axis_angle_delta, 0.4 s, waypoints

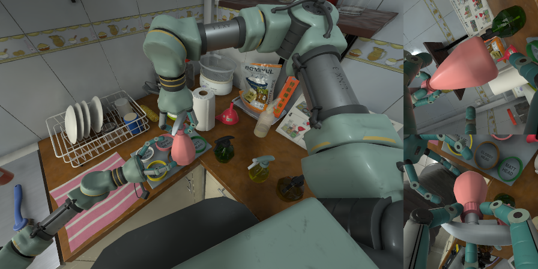R 430 -91 325, 0 0 -100, 24 -97 0, 28, tips 0 -21 146, 20 12 146, -18 12 146. L 425 -32 205, 10 -100 1, 0 -1 -100, 121, tips 0 69 146, 59 -34 146, -59 -34 147. Base. Head -22 49. Camera 99 -28 673, 61 -25 -75, -38 -92 0

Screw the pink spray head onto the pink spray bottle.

right position: 0.0 -0.2 0.1; gripper: 1.3; thumb: 0.0 1.7 -0.8; index: -2.1 -1.4 -1.2; middle: 2.0 -0.9 -1.1
left position: 0.5 -5.4 0.0; rotation: 0.98 -0.21 0.00 0.5; gripper: 12.1; thumb: 0.0 0.0 0.0; index: 0.0 0.0 0.0; middle: 0.0 0.0 0.0
base: 0.0 0.0 0.0
